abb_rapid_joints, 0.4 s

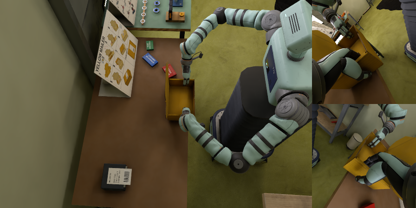R joints 57 47 -55 96 106 -68 -16, 475 -82 869, 0 0 -100, 10 99 0, 26, tips 13 20 104, 18 59 105, 4 58 105. L joints 48 49 -46 94 108 -74 -25, 476 137 844, 0 0 -100, -10 100 0, 22, tips 13 -24 104, 18 -57 105, 4 -60 105. Torso joints 253. Base. Camera 564 685 2183, 6 -42 -90, -100 -4 -4
T_ROB_R: MoveAbsJ [57.0,46.5,-55.0,95.9,105.8,-68.5,-16.1], vmax, fine, tool0;
T_ROB_R: g_MoveTo 25.9;
T_ROB_R: Set_thumb [12.8,19.9,104.3];
T_ROB_R: Set_index [17.8,58.7,105.3];
T_ROB_R: Set_middle [3.7,58.1,104.9];
T_ROB_L: MoveAbsJ [47.5,48.6,-46.1,94.1,108.0,-73.7,-24.9], vmax, fine, tool0;
T_ROB_L: g_MoveTo 22.2;
T_ROB_L: Set_thumb [12.7,-23.8,103.8];
T_ROB_L: Set_index [17.7,-57.5,105.0];
T_ROB_L: Set_middle [3.6,-59.6,104.6];
Set_torso [253.0];
Set_base [0.0,0.0,0.0];

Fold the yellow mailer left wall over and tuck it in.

T_ROB_R: MoveAbsJ [56.9,46.6,-55.2,96.4,105.4,-68.3,-15.7], vmax, fine, tool0;
T_ROB_R: g_MoveTo 26.2;
T_ROB_R: Set_thumb [12.8,19.5,104.9];
T_ROB_R: Set_index [17.7,58.2,105.3];
T_ROB_R: Set_middle [3.7,58.2,104.8];
T_ROB_L: MoveAbsJ [45.6,48.7,-44.1,93.9,109.8,-72.2,-28.2], vmax, fine, tool0;
T_ROB_L: g_MoveTo 0.0;
T_ROB_L: Set_thumb [15.8,-48.1,94.7];
T_ROB_L: Set_index [16.9,-41.0,99.9];
T_ROB_L: Set_middle [3.4,-50.1,102.8];
Set_base [0.0,0.1,0.0];
